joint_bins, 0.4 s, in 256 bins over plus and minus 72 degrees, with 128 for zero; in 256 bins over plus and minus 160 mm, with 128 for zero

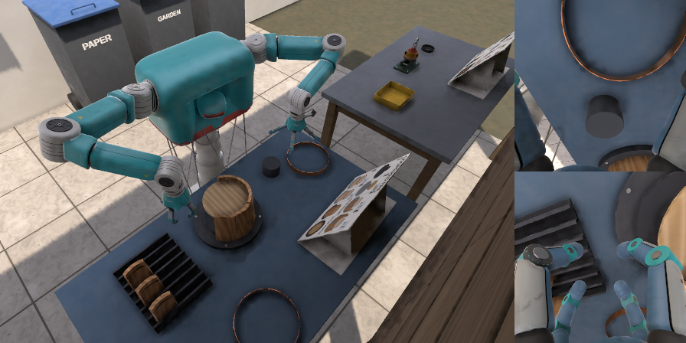R joints 96 87 -99 116 105 -76 15, 387 -366 198, -7 1 -100, 87 49 -6, 50, tips 0 -32 123, 31 0 123, 0 31 123, -32 0 123. L joints 79 64 -83 128 -96 77 116, 354 217 126, 1 0 -100, 82 57 1, 126, tips 0 105 99, 104 0 100, 0 -104 100, -104 0 100. Torso joints 440. Base. Camera 972 -570 1067, -48 44 -76, 67 74 1

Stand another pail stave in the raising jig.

124 136 122 97 131 123 62 101 128 128 128 128 128 128 128 128 128 128 128 128 128 128 128 128 128 128 128 255 128 128 128 128 128 128 128 128 128 128 128 128 127 128 128 128
